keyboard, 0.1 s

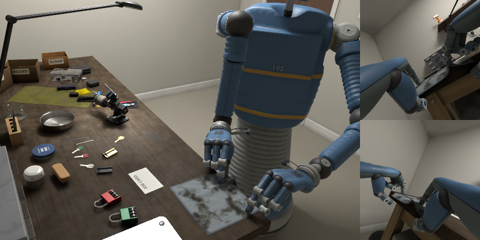R 201 768 930, -4 68 -73, -29 -71 -65, 37, tips 27 32 198, 27 119 200, 11 70 120, -18 64 107. L 296 770 776, -62 64 -45, 52 77 38, 37, tips 27 -31 198, 27 -119 200, 11 -70 119, -18 -65 107. Camera 763, 3 49 87, 100 -6 0

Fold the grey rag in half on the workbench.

R> r1 x9 L> d1 r1 x9
